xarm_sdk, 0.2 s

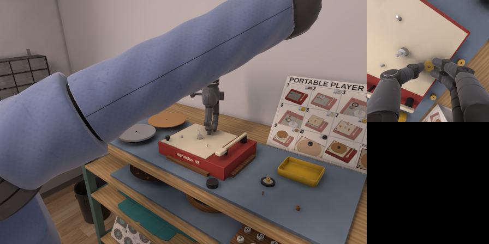R 802 -126 87, -1 1 -100, 90 43 0, 14, tips 0 -19 176, 15 19 177, -15 16 177. Base. Camera 29 -657 506, 69 61 -39, 65 -76 -3
arm.set_servo_cartesian([801.7, -125.8, 86.5, -179.8, -0.5, 115.5])
arm.set_gripper_position(78)
arm.move_thumb(0.0, -19.0, 175.6)
arm.move_index(15.2, 18.7, 177.5)
arm.move_middle(-15.2, 16.3, 176.9)
base.move(0.0, 0.0, 0.0)

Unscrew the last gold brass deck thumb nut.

arm.set_servo_cartesian([802.9, -126.7, 87.0, -180.1, -0.2, 140.0])
arm.set_gripper_position(0)
arm.move_thumb(0.0, -12.8, 173.3)
arm.move_index(15.2, 12.8, 175.6)
arm.move_middle(-15.2, 13.2, 175.8)
base.move(0.1, 0.0, 0.0)
